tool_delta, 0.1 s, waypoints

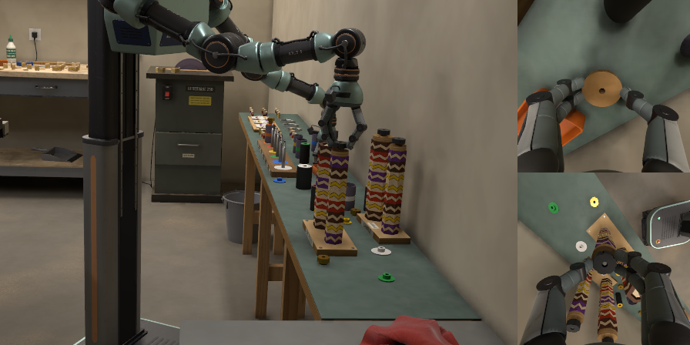R 216 319 1629, 0 100 0, -84 0 54, 28, tips 0 -23 146, 12 22 147, -12 22 147. L 276 578 2496, -1 100 0, 60 0 80, 47, tips 0 31 145, 12 -33 146, -12 -33 146. Base. Camera 594, 1 24 97, 100 -5 0

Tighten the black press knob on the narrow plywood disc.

R499500500500500502483t500510497i500493497m500493498 L500501502500498500484t500487497i500512498m500511498 B500500500
